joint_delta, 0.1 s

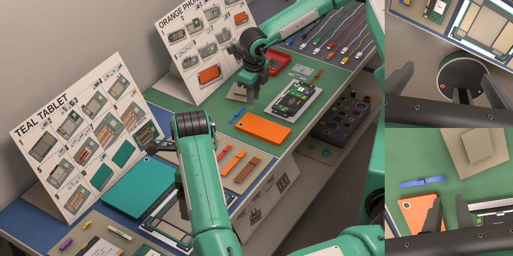R joints -50 125 42 110 -74 70 -122, 537 -346 54, 0 0 -100, -26 -97 0, 22. L joints 111 51 -86 109 -70 104 -119, 512 246 227, 0 0 -100, 0 -100 0, 110. Torso joints 502. Base. Camera 137 1173 1318, 28 -70 -66, -94 -34 -4

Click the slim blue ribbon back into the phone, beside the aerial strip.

R456559524456513476507500 L500500500500500500500500 B500500500
